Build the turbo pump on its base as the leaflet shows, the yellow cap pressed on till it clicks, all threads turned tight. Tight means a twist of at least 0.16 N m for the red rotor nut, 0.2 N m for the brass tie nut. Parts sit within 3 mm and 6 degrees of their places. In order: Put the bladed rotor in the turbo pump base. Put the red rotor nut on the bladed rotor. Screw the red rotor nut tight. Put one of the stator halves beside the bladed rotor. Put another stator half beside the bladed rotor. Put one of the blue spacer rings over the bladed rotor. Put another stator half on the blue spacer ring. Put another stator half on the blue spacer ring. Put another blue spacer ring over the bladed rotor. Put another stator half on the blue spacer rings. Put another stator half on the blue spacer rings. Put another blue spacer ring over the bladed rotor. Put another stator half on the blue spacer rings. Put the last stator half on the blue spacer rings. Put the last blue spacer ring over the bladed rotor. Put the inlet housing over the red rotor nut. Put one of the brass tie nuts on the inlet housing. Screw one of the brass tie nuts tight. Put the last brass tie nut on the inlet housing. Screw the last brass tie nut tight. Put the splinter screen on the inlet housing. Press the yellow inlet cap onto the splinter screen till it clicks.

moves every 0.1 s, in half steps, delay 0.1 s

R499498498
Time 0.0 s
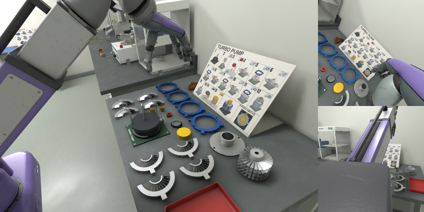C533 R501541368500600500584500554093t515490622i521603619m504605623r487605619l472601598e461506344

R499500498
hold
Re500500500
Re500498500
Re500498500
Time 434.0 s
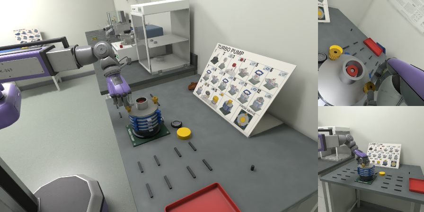C533 R459593396500600500547500412002t514531605i519563604m506533572r492529566l483531558e418543417

R497506500501520502500
R497506500501518502500
R497506500500518500500t508523483m500500499r500500498
R497506500500516500500
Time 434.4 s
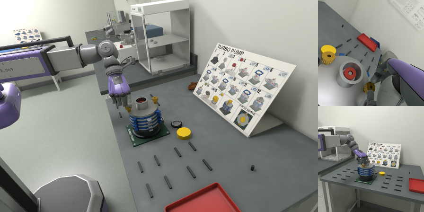C533 R459593396500600500533500405002t514531605i519563604m507533571r492529565l483531558e422543419

R496506498500516500500
R496506498501518502500
R500500500500498500500
hold
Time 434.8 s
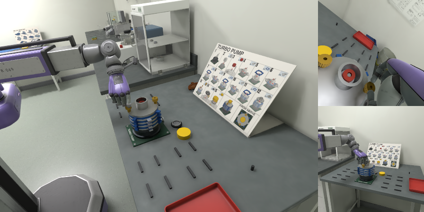C533 R459593396500600500524500403002t514531605i519563605m507533571r492529564l483531557e424543420

R499500498t509523482m500500499l500500499
hold
hold
R499498498500496500500t507520488i503482490
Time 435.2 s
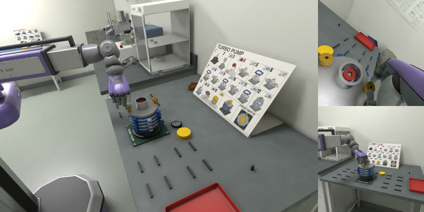C533 R459593396500600499529499404001t515531606i519563605m507533570r492529564l482531556e423543420

R499498498500488500500t503507496i501494497
Rt500499500i500501500r500500501
R500498500
Rt499499500i500502500
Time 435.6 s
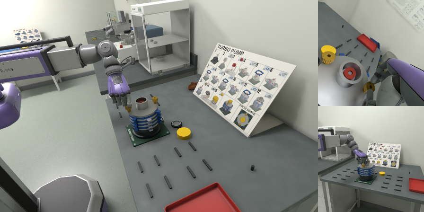C533 R459593396500600499534499406002t516531606i519563605m507533570r492529564l482531556e421543419

Rt499498500
Rt501496499i499504500m500501508r499501504l500500502
Rt501493499i498507500m499501511r499501506l500500509
Rt501493500i498507500m499502511l500500507
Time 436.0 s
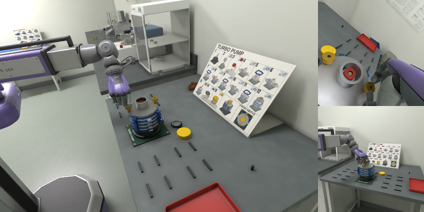C533 R459592396500600499534499406007t515528605i518567605m507533574r492530567l482531558e421543419

Rt501496499m499503508r500500507l500501509
Rm500501503r500501507
R499486498m500501503r500500505l500501506
R499462498m500501503r500501503l500501502
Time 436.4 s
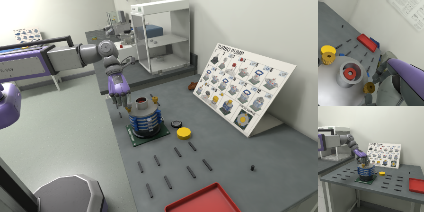C533 R459592396500600499534499406016t517523604i517573605m506535583r492530576l482531567e421543419

R499440498l500501502
R500434500m500501502l500501502
R500446500
hold
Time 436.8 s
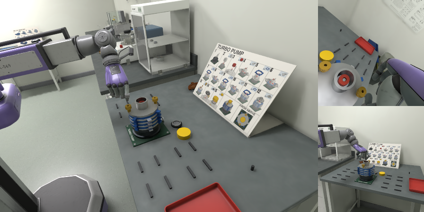C533 R459581396500600499534499406017t517523604i517573605m506536586r492531578l482532570e421535419

R497492500
hold
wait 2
Rt501498503i500503504m500501503
Rt501491511i500512512m499511518
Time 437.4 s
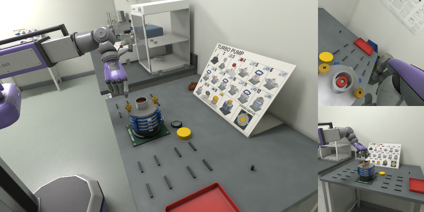C533 R459580396500600499534499406017t517523604i517573605m506536586r492531578l482532570e421532419

Rt501480516i502522514m498530532
Rt499473514i505525509m501559532
R500498500t499478507i505516502m502558519
Rt498486502i502507500m500535505
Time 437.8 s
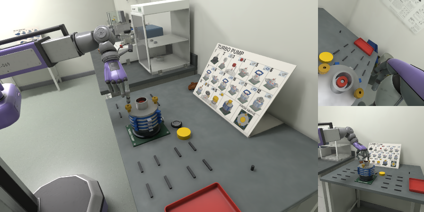C533 R459580396500600499534499406049t518509618i519593619m506553611r492531578l482532570e421532419

Ri502503499m500517499
hold
Rt499499500
Ri501500500 B507501500
